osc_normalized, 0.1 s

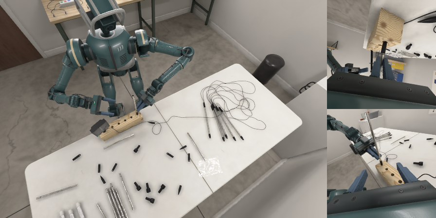R 441 -65 926, 22 90 -37, 97 -24 1, 83. L 459 80 868, 44 -76 -47, 87 49 0, 8. Base. Camera 975 74 1770, -46 17 -87, 27 96 4

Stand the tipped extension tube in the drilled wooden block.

[0.000, 0.000, 0.000, 0.000, 0.000, 0.000, -0.51, 0.000, 0.000, -0.035, 0.000, 0.000, 0.000, 0.98, 0.000, 0.000, 0.000]
